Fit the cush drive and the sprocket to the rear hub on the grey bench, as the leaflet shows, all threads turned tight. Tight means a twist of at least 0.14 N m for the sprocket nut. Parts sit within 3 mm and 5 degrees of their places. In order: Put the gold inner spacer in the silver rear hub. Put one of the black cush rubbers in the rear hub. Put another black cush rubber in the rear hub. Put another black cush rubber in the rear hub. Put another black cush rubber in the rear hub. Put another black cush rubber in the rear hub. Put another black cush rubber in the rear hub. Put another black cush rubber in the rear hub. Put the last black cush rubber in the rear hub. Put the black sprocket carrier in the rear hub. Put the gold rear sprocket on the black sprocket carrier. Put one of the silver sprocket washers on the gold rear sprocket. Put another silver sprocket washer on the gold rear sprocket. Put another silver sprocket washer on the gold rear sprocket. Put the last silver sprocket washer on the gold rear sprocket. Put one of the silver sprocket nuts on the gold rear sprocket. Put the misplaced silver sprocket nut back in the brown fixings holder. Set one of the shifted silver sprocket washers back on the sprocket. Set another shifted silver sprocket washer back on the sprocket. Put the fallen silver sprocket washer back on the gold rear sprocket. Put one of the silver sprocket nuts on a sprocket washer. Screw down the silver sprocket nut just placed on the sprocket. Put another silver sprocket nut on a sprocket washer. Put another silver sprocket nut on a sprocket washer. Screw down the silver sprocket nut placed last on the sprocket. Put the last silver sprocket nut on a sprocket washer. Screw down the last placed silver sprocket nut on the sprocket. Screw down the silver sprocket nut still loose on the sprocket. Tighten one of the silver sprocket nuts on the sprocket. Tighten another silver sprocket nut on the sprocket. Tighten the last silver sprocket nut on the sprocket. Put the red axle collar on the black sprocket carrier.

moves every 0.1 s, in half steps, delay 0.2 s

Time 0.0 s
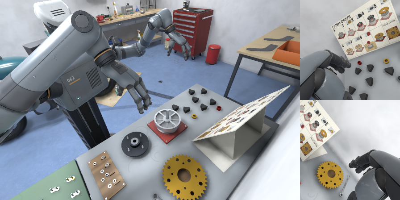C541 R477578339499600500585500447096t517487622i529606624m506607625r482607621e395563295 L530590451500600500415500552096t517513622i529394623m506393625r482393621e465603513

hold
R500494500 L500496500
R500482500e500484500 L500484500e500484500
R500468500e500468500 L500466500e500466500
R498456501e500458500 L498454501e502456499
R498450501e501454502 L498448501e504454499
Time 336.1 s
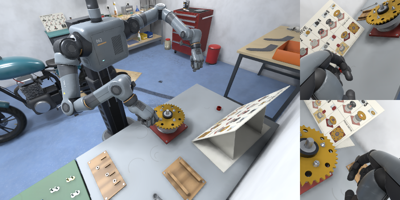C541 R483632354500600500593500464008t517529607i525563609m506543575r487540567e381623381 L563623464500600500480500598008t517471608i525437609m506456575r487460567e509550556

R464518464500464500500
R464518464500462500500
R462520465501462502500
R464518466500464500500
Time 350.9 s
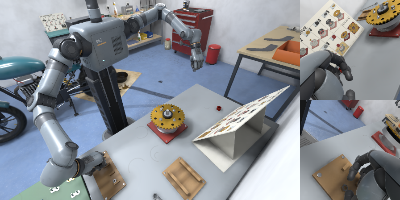C541 R426664319500600500557500582009t518529608i525564609m506544574r487540567e364604366 L563622464500600500480500598008t517471608i525437609m506456575r487460567e509550556

R498516501
R500510500
hold
hold
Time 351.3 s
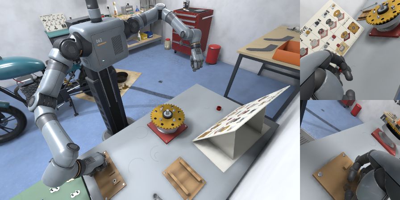C541 R426667319500600500560500580009t518529608i525564609m506544574r487540567e364605367 L563622464500600500480500598008t517471608i525437609m506456575r487460567e509550556

Rt500502500i500498500
Rt500505500i500495500
Ri500495500
Ri500494500
Rt500502500i500494500
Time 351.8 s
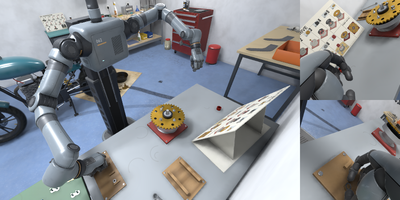C541 R426668319500600500560500580006t518530608i525562609m506544574r487540567e364606367 L563622464500600500480500598008t517471608i525437609m506456575r487460567e509550556

Rt500502500i500494500
Rt500499499i500498499
Rt501502498i500497497m500500497r500500497
hold
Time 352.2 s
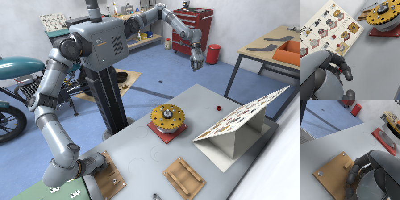C541 R426667319500600500560500580001t517532609i525556610m506544574r487540567e364605367 L563622464500600500480500598008t517471608i525437609m506456575r487460567e509550556

Rt501506498i500496498m500500497r500500497
Rm500500497r500500497
Rm500500497r500500497
Rm500500497
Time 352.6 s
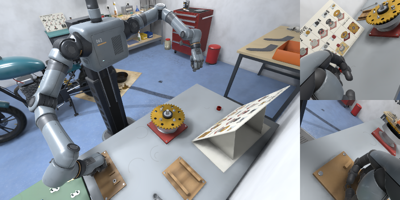C541 R426668319500600500560500580001t518532607i525556609m506544572r487540564e364605367 L563622464500600500480500598008t517471608i525437609m506456575r487460567e509550556

Rt500505498m500500497r500500497
R505486503500502500500
R512464507500504500500m500500497r500501498
R536454519500510500500
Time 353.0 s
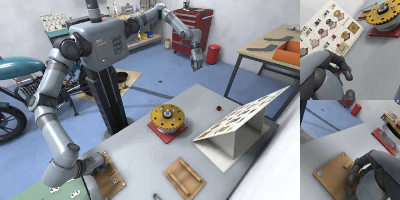C541 R426667319500600500560500580001t517533608i525556609m506544568r487540561e364605367 L563622464500600500480500598008t517471608i525437609m506456575r487460567e509550556

R565458535500518500500
R584462544500522500500i500495497m500501499r500501499
R591464548500524500500
R592466550502526499500
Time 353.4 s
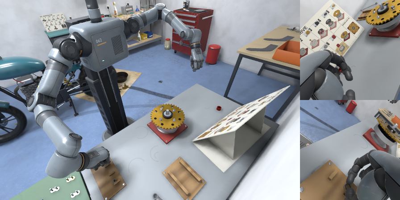C541 R434659323500600500566500575001t517533608i525556610m506544565r487541559e363606368 L563622464500600500480500598008t517471608i525437609m506456575r487460567e509550556

R591466548501524498500
R591466546499524498500
R591466548500524500500
R591466548500524500500e545518505
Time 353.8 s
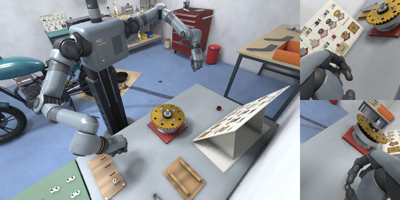C541 R454651334500600500579500561001t517533608i525556609m506545565r487542558e367609369 L563622464500600500480500598008t517471608i525437609m506456575r487460567e509550556

R591468548499526498500
R589468549499526498500
R589468549499524498500
R591472548499524498500
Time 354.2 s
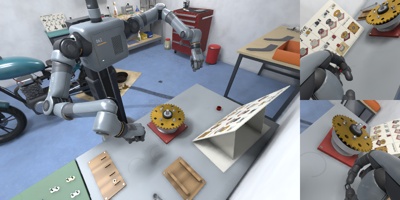C541 R474644344500600500589500546001t517533608i525556609m506545565r487542558e377612369 L563622464500600500480500598008t517471608i525437609m506456575r487460567e509550556

R591476548500524500500
R593478548500524500500
R593482548499524498500
R591486548499524498500
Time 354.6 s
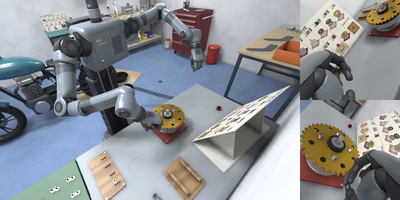C541 R494638355500600500596501528001t517533608i525556609m506545565r487542558e391614369 L563622464500600500480500598008t517471608i525437609m506456575r487460567e509550556

R587490547499524498500
R565504535499518498500
R536522519500510500500
R514522507
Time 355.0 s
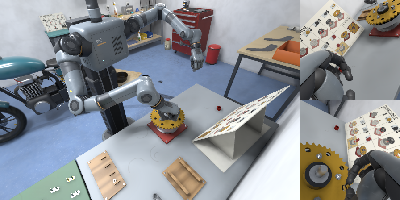C541 R517635366500600500600500509001t517533608i525556609m506545565r487542558e410614374 L563623464500600500480500598008t517471608i525437609m506456575r487460567e509550556

hold
R498502499499500498500
hold
hold
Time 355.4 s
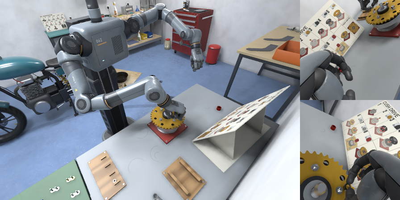C541 R520638368500600500600500506001t517533608i525556609m506545565r487542558e411614375 L563622464500600500480500598008t517471608i525437609m506456575r487460567e509550556

hold
hold
R500506500499500502500
R501510502
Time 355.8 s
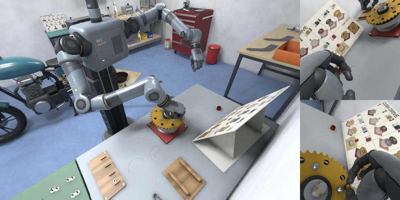C541 R520638368500600499600500506001t517533608i525556609m506545565r487542558e411614375 L563623464500600500480500598008t517471608i525437609m506456575r487460567e509550556

R501510504499500502500
R501510504499500502500
R501506504
R501506502
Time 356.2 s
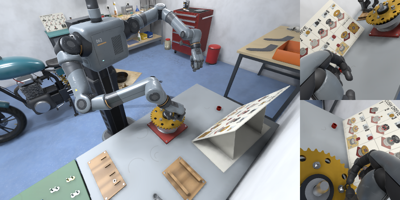C541 R520640368498600498600502506001t517533608i525556609m506545565r487542558e411614375 L563622464500600500480500598008t517471608i525437609m506456575r487460567e509550556

R500506500
R500506500
hold
hold
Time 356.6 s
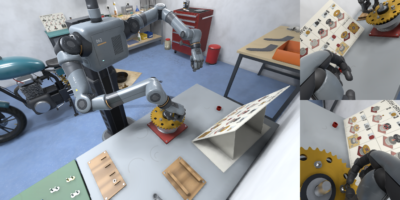C541 R520641369498600498600502506001t517533608i525556609m506545565r487542558e411614376 L563622464500600500480500598008t517471608i525437609m506456575r487460567e509550556

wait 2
R498500501
R498502501
R500504500
R500504500
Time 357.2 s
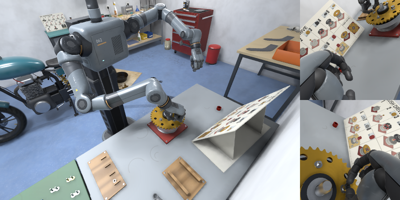C541 R520642369498600498600502506001t517533608i525556609m506545565r487542558e411615376 L563622464500600500480500598008t517471608i525437609m506456575r487460567e509550556

hold
Rt502504499
hold
hold
Rt501503499i500497499
